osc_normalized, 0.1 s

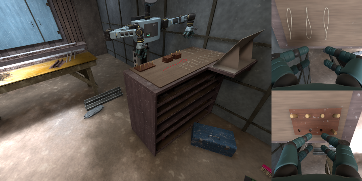R 355 -313 990, 0 1 -100, 1 -100 -1, 22, tips 19 -19 131, 19 19 131, -19 19 131, -19 -19 131. L 343 357 1025, 0 0 -100, 0 -100 0, 34, tips 19 25 109, 19 -25 110, -19 -25 110, -19 25 110. Base. Camera 1301 -957 1403, -71 41 -57, 55 83 -8

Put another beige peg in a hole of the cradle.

[-0.005, -0.095, -0.035, 0.000, 0.000, 0.000, 0.60, 0.000, 0.000, 0.000, 0.000, 0.000, 0.000, 0.000, 0.000, 0.000, 0.000, 0.000, 0.000, 0.000, 0.000, 0.000, 0.000, 0.000, 0.000, 0.39, 0.000, 0.000, 0.000, 0.000, 0.000, 0.000, 0.000, 0.000, 0.000, 0.000, 0.000, 0.000, 0.000, 0.000, 0.000]
